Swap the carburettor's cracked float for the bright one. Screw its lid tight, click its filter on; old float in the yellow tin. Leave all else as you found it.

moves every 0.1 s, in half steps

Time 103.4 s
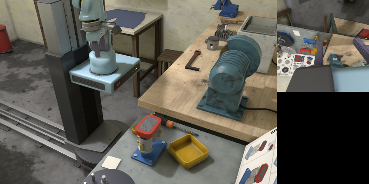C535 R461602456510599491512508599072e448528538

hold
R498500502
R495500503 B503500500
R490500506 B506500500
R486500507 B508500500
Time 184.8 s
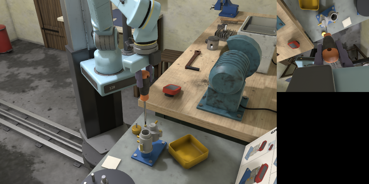C535 R506603412506600494433500426031e460540483

R507498489500598502500e529502500
R505500487500600500500
R501502486500602500500
R499500487500606500500
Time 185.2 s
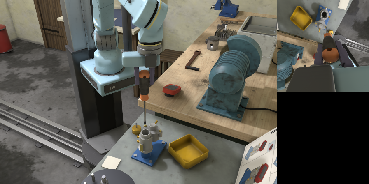C535 R507602409499600492400499504031e467540483

R497500487500608500500
R493500486500612500500
R490500490500612500500
R488500491500616500500e521514488
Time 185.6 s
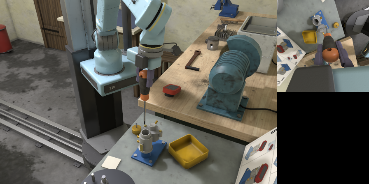C535 R505602406493600494430499572031e474542482

R487500495500614500500
R484500496500614500500
R487500501500616500500
R487500505500614500500
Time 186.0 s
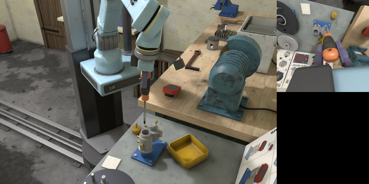C535 R502602406491600503522499598031e478545480

R486500507498616500500
R488500509498612500500
R489500512500610498500e501494506
R495500513500606498500e500492510
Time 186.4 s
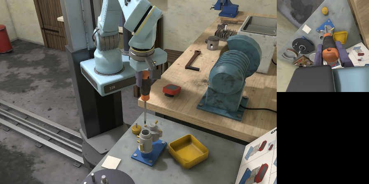C535 R500603407496600508582499557031e480544482

R495500513500606500500e507490514
R500506510500580502500e509492512
R501514504500538500500
R500516498500484500500
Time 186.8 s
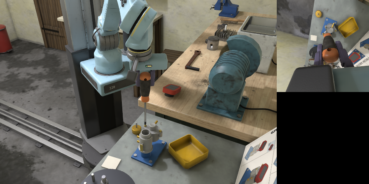C535 R499604410501600509600499504031e482543484

R500512490500430500500
R504512484500398500500
R506512483500388500500
R511508488502388502500
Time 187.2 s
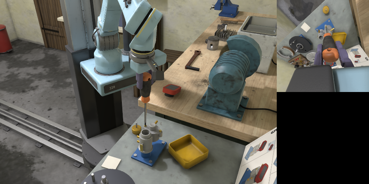C535 R500604407495600506571500570031e480544481

R512508491502386502500
R514508493502380500500
R513508497502384500500e480498496
R515508499502382500500
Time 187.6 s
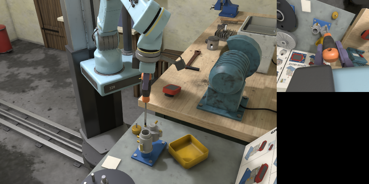C535 R504604406492600499492500600031e478545480

R514508503502382500500
R513508505502380500500
R512506509500382500500
R508506512500386500500
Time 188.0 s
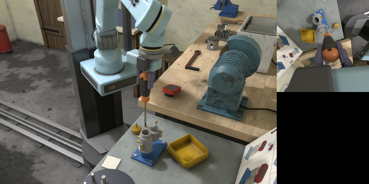C535 R506604407495600493418500557031e473542482

R505506513500386502500e466490505
R503506513502388502500e463494500
R499506512502390502500
R497506514502390500500
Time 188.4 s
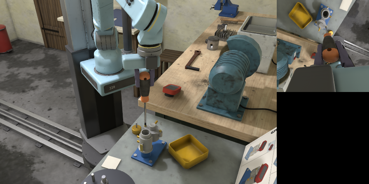C535 R507604410502600491403500477031e466540483

R493506511500394502500
R491506510500398502500
R490506508500400502500
R488506506500400502500e464512486
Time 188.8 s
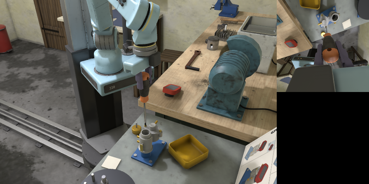C535 R505604413507600494445499416031e459540483

R487506503500400502500
R485506501500402500500
R485504501500408500500
R492496500500442500500
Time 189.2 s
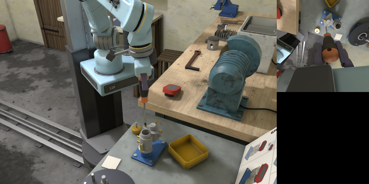C535 R503604413509600500505499400031e453542480

R500486500500486500500
R508484500500538500500
R513492497500576500500
R512498494500592500500
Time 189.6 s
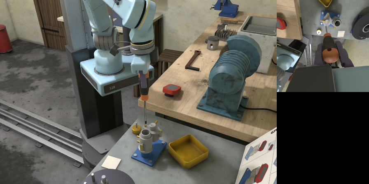C535 R504602413508600497475499403031e455541481

R512498494500596500500e524492510
R510500494500598500500e525494506
R509500490500600500500e530496505
R507498487500600500500
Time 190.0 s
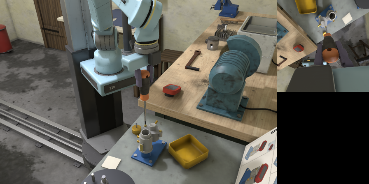C535 R506602411504600492416500446031e461540483

R505500487500604500500
R503500488500602500500
R499500487500604500500
R497500487502610500500
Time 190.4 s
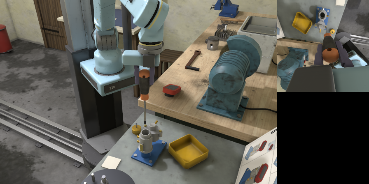C535 R506602408498600492403500522031e468540483

R495500487502614500500e527514488
R491500488500614500500
R486502491500614500500
R487500495500614500500
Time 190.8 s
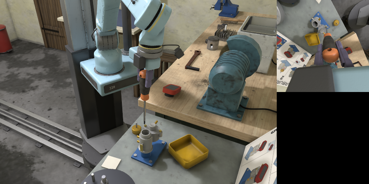C535 R504602406492600497455499589031e474543481

R486500497500616500500
R485500501500616500500
R485500503500614500500
R486498507500612500500e504502501
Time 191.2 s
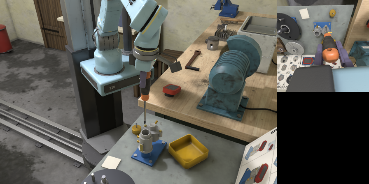C535 R501602406492600504540499592031e479545480

R488500509500614500500e501498504
R490500510498612500500e506494510
R495500513498610500500e509492514
R496500516500606500500e509490516
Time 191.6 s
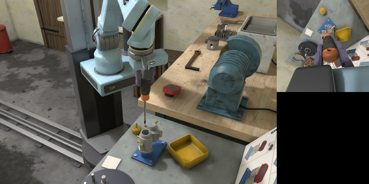C535 R499602409498600508595499530031e480544482

R497502512500584500500
R499502504500542500500
hold
hold
hold
